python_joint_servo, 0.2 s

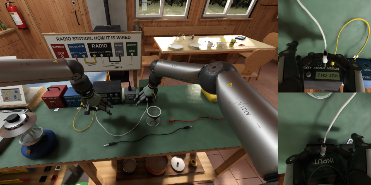R joints 97 10 -125 51 -53 28 40, 730 -115 41, 14 18 -97, -20 97 15, 12, tips 0 -18 129, 23 78 145, 0 11 131, -23 78 145. L joints 112 31 -125 93 -58 9 56, 628 191 94, 20 -5 -98, 10 99 -3, 7, tips 0 14 129, 23 -78 145, 0 -10 131, -23 -76 145. Torso joints 698. Base. Camera 141 -8 615, 77 -7 -64, -9 -100 0
right.servo_j([1.699, 0.174, -2.177, 0.882, -0.921, 0.481, 0.691])
right.gripper.move(0.012)
right.move_thumb(0.000, -0.018, 0.129)
right.move_index(0.023, 0.078, 0.145)
right.move_middle(0.000, 0.011, 0.131)
right.move_ring(-0.023, 0.078, 0.145)
left.servo_j([1.960, 0.537, -2.175, 1.618, -1.008, 0.154, 0.984])
left.gripper.move(0.007)
left.move_thumb(0.000, 0.014, 0.129)
left.move_index(0.023, -0.078, 0.145)
left.move_middle(0.000, -0.010, 0.131)
left.move_ring(-0.023, -0.076, 0.145)
torso.move(0.698)
base.move(0.000, 0.000, 0.000)

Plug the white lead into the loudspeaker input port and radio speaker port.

right.servo_j([1.709, 0.160, -2.186, 0.871, -0.941, 0.508, 0.685])
right.gripper.move(0.026)
right.move_thumb(0.000, -0.025, 0.130)
right.move_index(0.023, 0.089, 0.139)
right.move_middle(0.000, 0.020, 0.130)
right.move_ring(-0.023, 0.089, 0.139)
left.servo_j([1.905, 0.423, -2.186, 1.496, -1.021, 0.205, 0.984])
left.gripper.move(0.000)
left.move_thumb(0.000, 0.006, 0.124)
left.move_index(0.023, -0.077, 0.146)
left.move_middle(0.000, 0.002, 0.125)
